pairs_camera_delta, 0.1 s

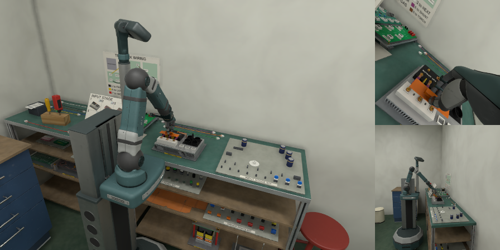R -114 41 1512, -8 88 48, 38 -42 83, 7, tips 15 35 124, 23 57 125, 7 57 125. Base. Camera 867, 4 -89 -45

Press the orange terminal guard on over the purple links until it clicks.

position x=-14 y=+13 z=+12 rotation rx=-0.3 ry=-1.3 rz=-0.2 grip=-7 thumb thumb_x=+2 thumb_y=+10 thumb_z=-3 index index_x=-1 index_y=-6 index_z=-2 middle middle_x=+0 middle_y=-4 middle_z=-2 | base forward=+0 left=+0 turn_left=+0.0
